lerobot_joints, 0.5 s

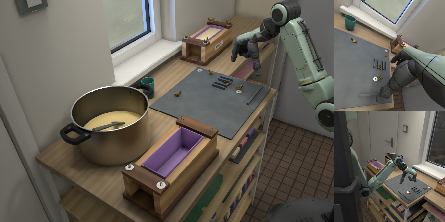R joints 71 9 131 -1 -103 1, 246 -441 136, 0 0 -100, 30 -96 0, 80, tips 20 -12 148, 20 122 149, 8 52 89, -14 49 80. Torso joints 582. Base. Camera 757 498 703, -17 -78 -60, -97 24 -4
{"j1.pos": 71.2, "j2.pos": 8.6, "j3.pos": 131.1, "j4.pos": -1.1, "j5.pos": -102.8, "j6.pos": 0.9, "grip.pos": 69, "thumb_x.pos": 19.8, "thumb_y.pos": -11.7, "thumb_z.pos": 147.9, "index_x.pos": 19.8, "index_y.pos": 122.5, "index_z.pos": 149.3, "middle_x.pos": 8.1, "middle_y.pos": 52.5, "middle_z.pos": 89.1, "ring_x.pos": -13.5, "ring_y.pos": 48.7, "ring_z.pos": 79.6, "t1.pos": 582.4, "forward.pos": 0.0, "left.pos": 0.0, "turn_left.pos": 0.0}

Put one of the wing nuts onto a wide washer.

{"j1.pos": 73.0, "j2.pos": 6.5, "j3.pos": 123.0, "j4.pos": -2.9, "j5.pos": -92.6, "j6.pos": 3.0, "grip.pos": 49, "thumb_x.pos": 19.5, "thumb_y.pos": 3.3, "thumb_z.pos": 148.9, "index_x.pos": 19.4, "index_y.pos": 102.3, "index_z.pos": 150.0, "middle_x.pos": 8.1, "middle_y.pos": 52.5, "middle_z.pos": 89.2, "ring_x.pos": -13.5, "ring_y.pos": 48.7, "ring_z.pos": 79.7, "t1.pos": 582.5, "forward.pos": 0.0, "left.pos": 0.0, "turn_left.pos": 0.0}
